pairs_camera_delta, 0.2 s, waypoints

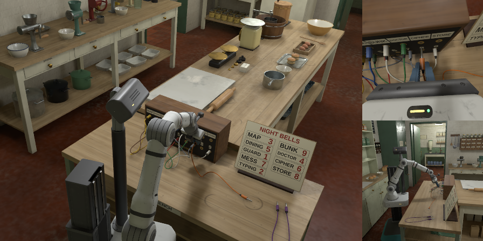R 80 110 1957, 22 52 83, 84 34 -43, 12. Base. Camera 1297, 6 -84 -54

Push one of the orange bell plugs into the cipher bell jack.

position x=+5 y=-3 z=+6 grip=-12 | base forward=+1 left=+0 turn_left=+0.0
